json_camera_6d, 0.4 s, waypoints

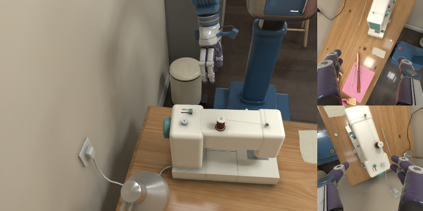R 175 -113 921, 20 85 49, -44 52 -73, 98, tips 0 -59 146, 12 56 147, -12 56 147. L 627 -183 807, -28 79 55, -16 -60 78, 126, tips 0 75 145, 12 -74 147, -12 -74 147. Camera 1099, -9 -65 -76
{"right": {"position": [0.175, -0.113, 0.921], "rotation": [0.876, 0.071, -0.477, -0.440, 0.524, -0.729], "gripper": 0.098, "thumb": [0.000, -0.059, 0.146], "index": [0.012, 0.056, 0.147], "middle": [-0.012, 0.056, 0.147]}, "left": {"position": [0.627, -0.183, 0.807], "rotation": [-0.947, -0.134, -0.292, -0.157, -0.601, 0.784], "gripper": 0.126, "thumb": [0.000, 0.075, 0.145], "index": [0.012, -0.074, 0.147], "middle": [-0.012, -0.074, 0.147]}}

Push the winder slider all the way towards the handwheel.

{"right": {"position": [0.140, -0.025, 0.943], "rotation": [0.977, 0.039, -0.208, -0.202, 0.476, -0.856], "gripper": 0.099, "thumb": [0.000, -0.059, 0.146], "index": [0.012, 0.057, 0.147], "middle": [-0.012, 0.057, 0.147]}, "left": {"position": [0.627, -0.183, 0.807], "rotation": [-0.947, -0.134, -0.293, -0.157, -0.601, 0.784], "gripper": 0.126, "thumb": [0.000, 0.075, 0.145], "index": [0.012, -0.074, 0.147], "middle": [-0.012, -0.074, 0.147]}}
